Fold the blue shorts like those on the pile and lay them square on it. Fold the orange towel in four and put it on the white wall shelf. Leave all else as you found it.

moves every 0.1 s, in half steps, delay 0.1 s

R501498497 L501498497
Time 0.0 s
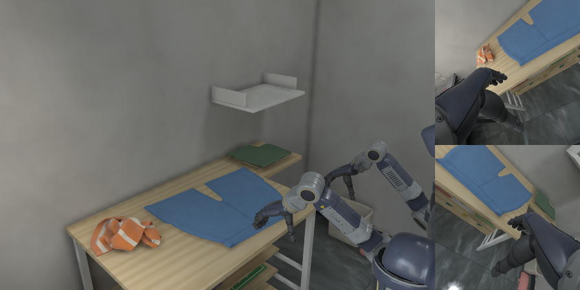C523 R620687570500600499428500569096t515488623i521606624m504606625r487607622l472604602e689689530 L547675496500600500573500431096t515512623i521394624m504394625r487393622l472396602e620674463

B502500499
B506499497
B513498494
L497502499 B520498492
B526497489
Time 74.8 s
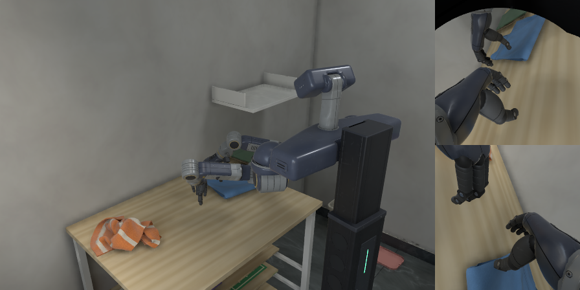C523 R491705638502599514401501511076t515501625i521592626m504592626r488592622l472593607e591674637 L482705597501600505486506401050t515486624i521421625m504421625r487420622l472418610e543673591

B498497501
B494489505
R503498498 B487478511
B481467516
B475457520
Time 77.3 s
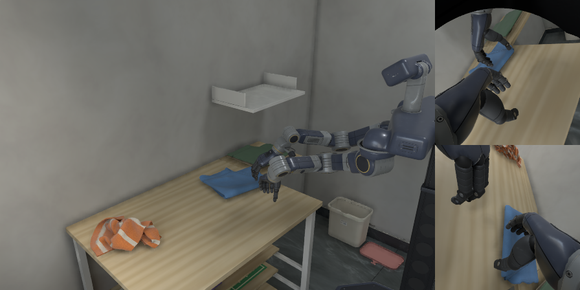C523 R559705644498599514402501480076t515501625i521592626m504592626r488592622l472593607e654674675 L563705603499600506517506402050t515486624i521421625m504421625r487420622l472418610e623673616

B497441524
B498448521
B498456518
B498465514
B499475510
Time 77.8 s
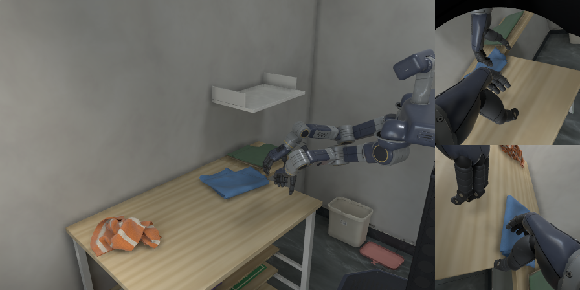C523 R572705656496599513404500472076t515501625i521592626m504592626r488592622l472593607e664674692 L579705615498600505524505403050t515486624i521421625m504421625r487420622l472418610e638674631

B499487505
B501495503
B508494503
B517486506
B526477509
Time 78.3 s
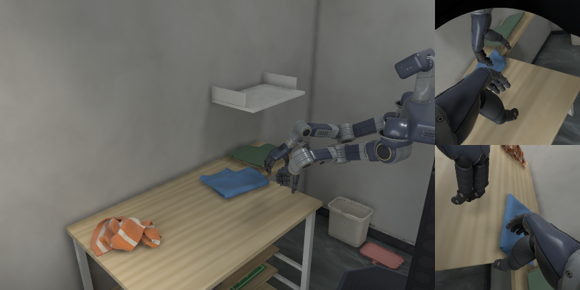C523 R571705658496599514404501470076t515501625i521592626m504592626r488592622l472593607e663674698 L579705617499600506526506404050t515486624i521421625m504421625r487420622l472418610e638674637

B535470511
B541465513
B546462516
B548460517
B549460517
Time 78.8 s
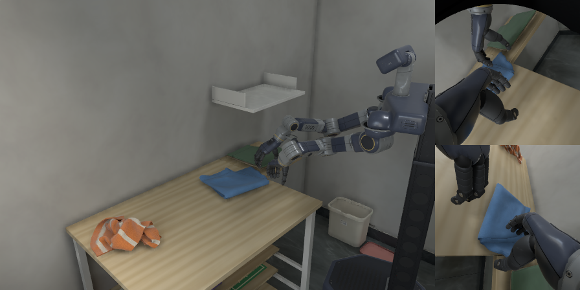C523 R559705680496599513406501466076t515501625i521592626m504592626r488592622l472593607e649674724 L569705640498600505531506405050t515486624i521421625m504421625r487420622l472418610e627673661

B548460516
B546463516
B541467514
B534472511
B525478509
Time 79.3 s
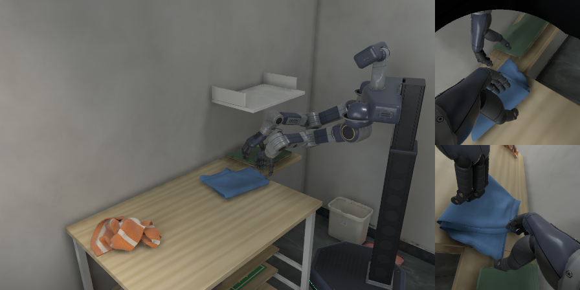C523 R545705701495599513408501460076t515501625i521592626m504592626r488592622l472593607e633674749 L557705661498600505537505407050t515486624i521421625m504421625r487420622l472418610e614674685

R504496495 B517486506
B508493503
hold
hold
hold
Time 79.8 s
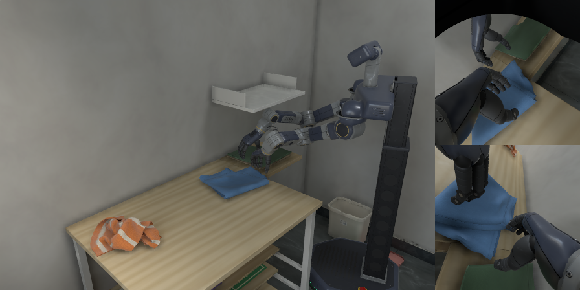C523 R543705704495599513409500459076t515501625i521592626m504592626r488592622l472593607e629674754 L556705664498600505538506408050t515486624i521421625m504421625r487420622l472418610e611674689

hold
hold
hold
hold
hold
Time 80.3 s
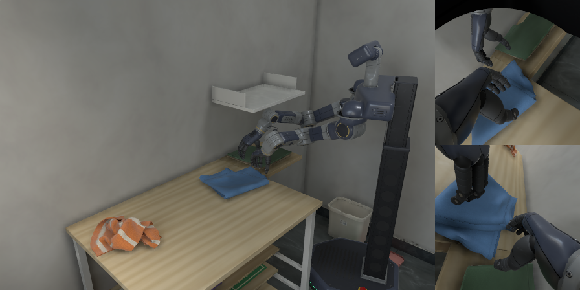C523 R542705704495599513409501459076t515501625i521592626m504592626r488592622l472593607e629674754 L555705664498600505538506408050t515486624i521421625m504421625r487420622l472418610e611673689

R503504498t500506500i500494500m500494500r500493500l500487502 L501504497500498500500t500495500i500505500m500505500r500505500l500504500
R502512496t500511500i500489500m500488500r500488500l500482502 L498512497501496502500
R501516494497498499500t500511500i500489500m500488500r500488500l500484501 L498516497503496501500t500495500i500505500m500505500r500505500
R501518494t500510500i500489500m500488500r500488500l500495500 L498516497503494501500t500496500i500502500m500501500l500503500
R504520495497498499500t500510500i500489500r500494500l500497500 L498518497504494502500t501486498i500507499m500503499
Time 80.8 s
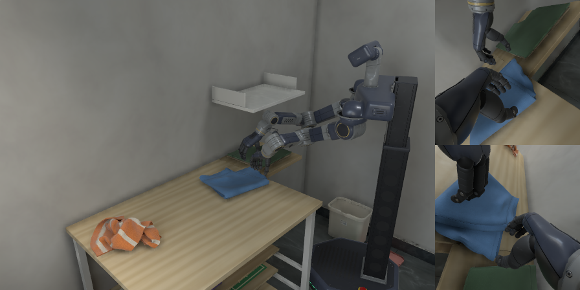C523 R542708703495599512409500459052t515513625i521580626m504579626r488579622l472576609e630675753 L554708664497600507541507409039t515480624i521426625m504426625r488426622l472423610e612675689

R504522495t500509500i500495500m500494500r500495500 L498520497504494502500t500498500i500502500m500501500
R504524495497498499500t500503500i500495500m500495500r500496500 L498524497504492502500t501491498i500506499m500504499
R503524493497498499500t500504500 L498524497501492502500t499507501i500497501m500499501
R502524496497498499500t500503499i500496499m500498499 L498524497501492502500
R503526498497498499500t500511498i500494499m500497499 L499524498504492502500
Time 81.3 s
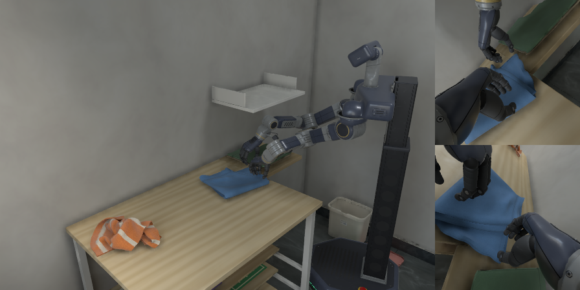C523 R543715701496599509410500457035t515521625i521571626m504571626r488572622l472574609e631678752 L553715663495599509547510412034t515477624i521428625m504427625r488426622l472424610e614677689

R502526499t500501500i500500499m499500500 L502526499504494502500e506502501
R502524499497500499500i500502500m500501500 L502524499501496502500
R502524499 L502522499501498502500
R503522501i500501501 L502522499
R502520499 L503522501
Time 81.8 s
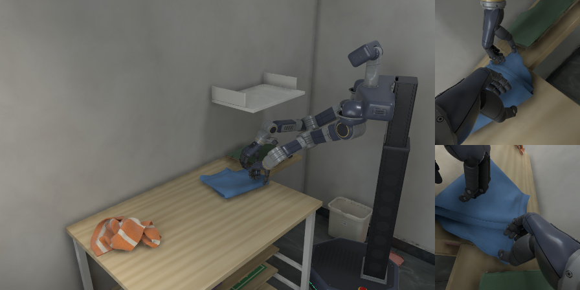C523 R543722701496600508410500456034t515523624i521572625m504572625r488572622l472574609e633681751 L553722663494599511550512414038t514480624i521427626m504427625r488426622l472424610e615679689

R502520499 L503518501
R503518501 L502516499
R503512501 L502512499
R503506501 L503506501
hold
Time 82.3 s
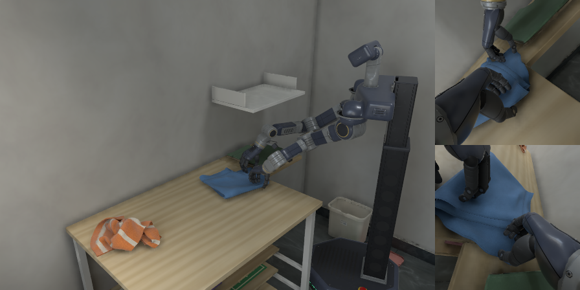C523 R543726701496600508410500456034t515523625i521571626m504572625r488572622l472574609e634683750 L553726663494599511550513414038t514480624i521427626m504427625r488426622l472424610e616680688

hold
R500502500t500502500i500497500m500499501r500498500l500498500 L499502503t501498500i500503500m500502500r500502500l501501500
R499502498t500505500i500494500m500496500r500495500l500495500 L498502504t501495500i500506500m500505500r500506500l501504500
R498502497i500494500m500495500r500495500l500495500 L499502506i500506500
R496502498t500505500i500494500m500495500r500495500l500495500 L499502506t500496500i500506500m500505500r500506500l500504500
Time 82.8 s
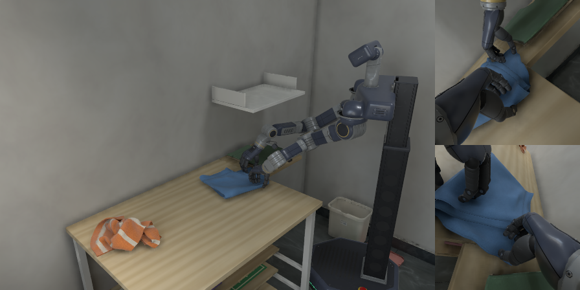C523 R542726700496600507410499456027t515526625i521568626m504569625r488568622l472570609e633683750 L552726663493599511550513414030t515476624i521431626m504431625r488430622l473427610e616680688

Rt500505500i500493500m500495500r500495500l501495500 Lt500496500i500507499m500505500r500506500l500504500
R499502498t500505500i500493500m500495500r500495500l501495500 L499502503t500496500i500507499m500504500r500506500l500505500
R499502498t500505500i500492499m500495500r500495500l500495500 L498502504t500495500i500507500m500505500r500506500l500505500
R497504499t500506500i500491499m500495500r500495500l500495500 L499502506t500495500m500505500r500506500l500505500
R497504499t500506500i500492499m500495500r500495500l500495500 L501502504t500494500i500506500r500506500l500505500
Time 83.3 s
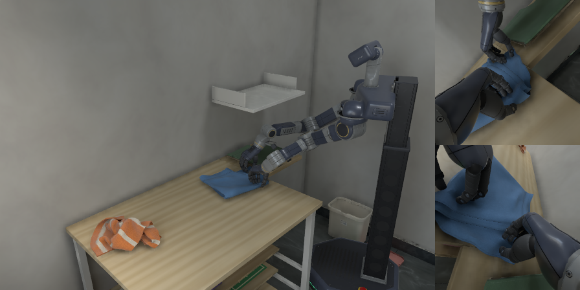C523 R541726700496600507410499456015t515531625i521561626m504562625r488561622l472563609e632682749 L552725665493599511550513414022t515475625i521438626m504437625r487439622l473434610e617680688

R499504498t500507499i500492499m500495500r500495500l500495500 L501504504t500498499i500508499m500505500r500506500l500506500
R499504498t500507499i500492499m500495500r500495500l500495500 L499504506i500508499m500505500r500506499l500506500
R499504498t500507499i500493499m500494500r500495500l500495500 L499504506i500509499m500505500r500506499l500506500
R499504498i500493499m500494500r500494500l500495500 L499504506i500502499m500505500r500506500l500506500
R499504498t500507499i500498499m500494499r500494500l500495500 Lm500505500r500505500l500506500
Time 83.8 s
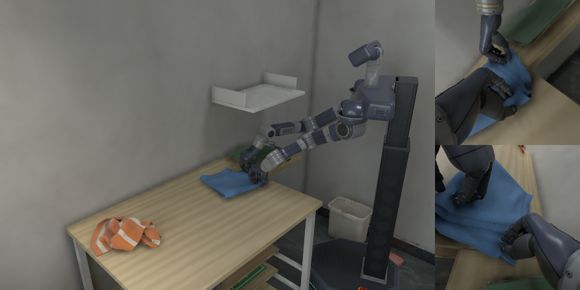C523 R540726699496600507410499456004t515536625i521554626m504555626r488553622l472555609e631681748 L551725666493599511550513414019t515478625i521444626m504443625r487448622l472443610e617680689

R500504500t500502499m500493499r500494500l500495500 L499504503t500495500m500506500r500505500l500506500e498494504
Rm500493499l500495500 Lm500506500l500506499
Rt502512496i499493498m500497498 Lt500487498i500505499m501503499r500501500l500502499
Rt503528489i498485494m500494495 L502506499t502470491i499514495m501507496l500502500
Rt506541479i498478490m501491493 Lt504457482i498521491m501511494r500501500
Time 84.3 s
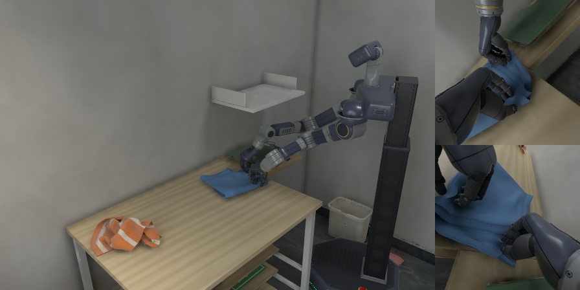C523 R539726699496600507410499456000t514538624i520552626m504551626r488548622l472549609e631681747 L551725666493599511550513414009t516471624i521447625m504447625r487452622l472449609e617679689

Rt507542476i498476488m501489493 Lt504459480i498521490m501512494
Li498521490l501501500
Lt503464481i497522489m501512494
Rt508538478 Lt503464481i498523489
Rt508537478 Lt503463481m499512494
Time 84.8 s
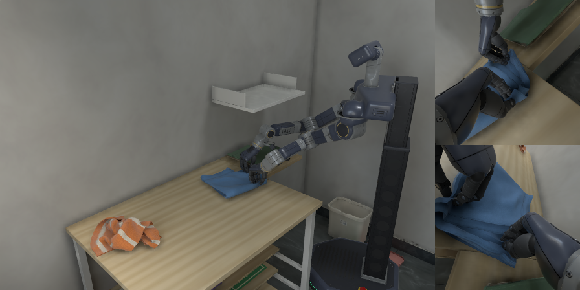C523 R539726699496600507410499456000t513543623i522552626m502552625r488547622l472549609e631681747 L551725666493599511550513414001t517465623i521448625m508450625r487452622l473451610e617679689

Li498523489
Rt508537478i497475488m503487494 Li498523489
Lt503462480i498524488m497512494
R501496502 L502498499
R503486501 L502488499t503461480m498513494
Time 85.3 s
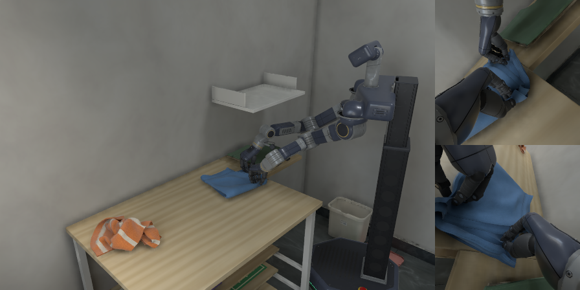C523 R539726699496600508410500456000t513543623i522551626m508553626r488547622l472549609e631681747 L551725666494599511550513414001t517466623i521449626m503451625r487453622l473451610e617679689

R503474501501498502500 L502478499t504460480i497525488
R504464502e496486512 L503468501t504460479m503513494
R505460504500500507500e499488517 L505462504501498502500t503460479
R505460508500500512500 L505460508503498501500t503458478i497525487
R507462514499498513500 L507460514504498502500i496525487
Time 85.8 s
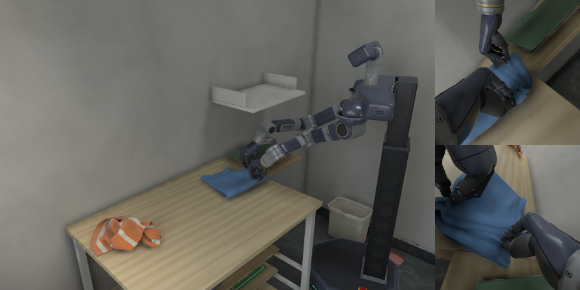C523 R540717700491599508410495456000t513543623i522551626m508553626r488547622l472549609e631679751 L551717667493599512550514415000t518466624i521450626m502452626r487453622l473451610e616676691

R508466519499498513500 L508464519
R507470522500498512500 L509470521503498501500
R508474519500498512500 L509474521503498501500e510482515
R507482514 L505482516t503457477e508484512
R504492507499500503500
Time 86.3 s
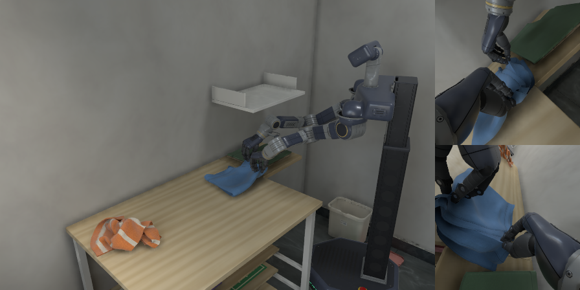C523 R541710705481598508412487454000t513543623i522551626m508553626r488547622l472549609e635681757 L552710672492599514552516416000t518466624i522450626m502452626r487453622l473451610e619672694

L502496499
L502498499
hold
R503498501
hold
R503502501 L502504499
R502510499501500497500 L503510498
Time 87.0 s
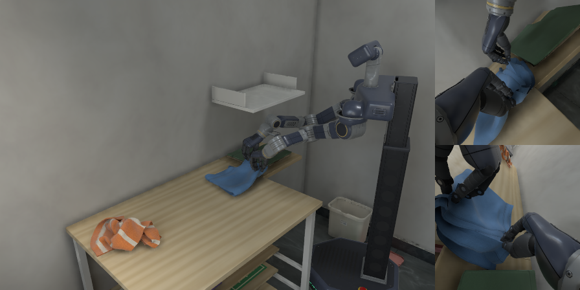C523 R541710705481598507412486454000t513543623i522551626m508553626r488547622l472549609e636681757 L552709672492599514552516416000t518466624i522450626m502452626r487453622l473451610e619672694

R503518498501500494500 L502518496498502501500
R503522498501502494500 L502522496
R503528498500502493500 L503526498499500498500
R504528495500500493500 L503528498499500498500
R504528495500500493500 L503528498497502499500
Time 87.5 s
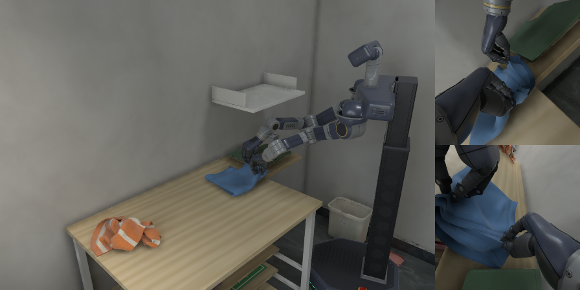C523 R541716705486599508411492455000t513543623i522551626m508553626r488547622l472549609e635682755 L553715672493599513551515415000t518466624i522450626m502452626r487453622l473451610e620675693

R505530497499502491500 L504528495e502510496
R503528498499502491500 L504528495e501506497
R503526498500500493500 L502526496497500499500
R503522498499500496500 L503522498
R503520498499500496500 L503518498499502498500
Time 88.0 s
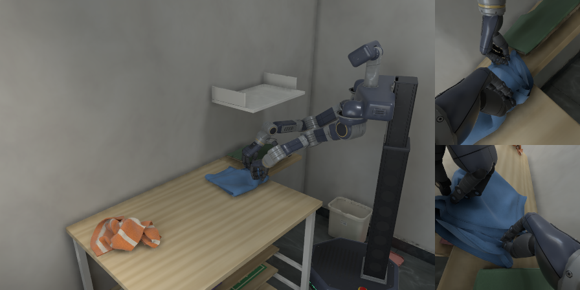C523 R542724704494600508410498456000t513543623i522551626m508553626r488547622l472549609e634683752 L553723671493599511550513415000t518466624i522450626m502452626r487453622l473451610e621678692

R502512499 L502512499
hold
R502502499
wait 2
R498502494 L496506493
R492502488 L492506488
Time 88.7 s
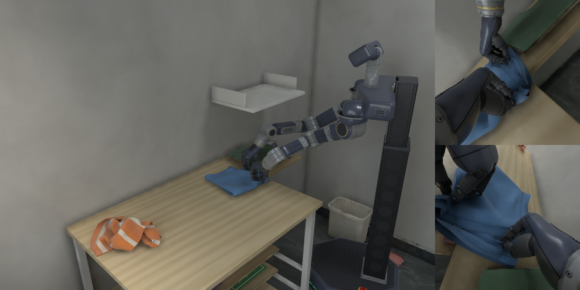C523 R542726704495600508410499456000t513543623i522551626m508553626r488547622l472549609e634682751 L553724671494599511550513414000t518466624i522450626m502452626r487453622l473451610e621678691

R487502484 L489506483
R486502483 L487506480
R485502481 L486506478
R487502480 L485506477
R487502480 L485506477
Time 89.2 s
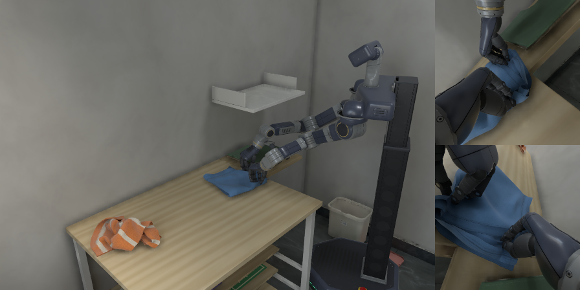C523 R539726700496600508410499456000t513543623i522551626m508553626r488547622l472549609e630680747 L550725667494599511549513414000t518466624i522450626m502452626r487453622l473451610e616679689

R486502483 L486506478e479498490
R487502484 L488506482
R491502487 L490506485
R495502492
L498506494
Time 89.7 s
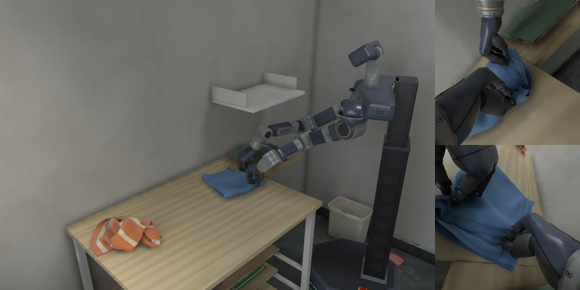C523 R535726696496600508410499456000t513543623i522551626m508553626r488547622l472549609e628678743 L547725663494599511550513414000t518466624i522450626m502452626r487453622l473451610e612679686

hold
hold
R502502499
R504500499t506531483i498482491m497490494r499504500l499504501
R507496503t503507496i499502499m496506499r499515502l497514502
R508494504t502479501i500523500m498520500r499526502l499527501
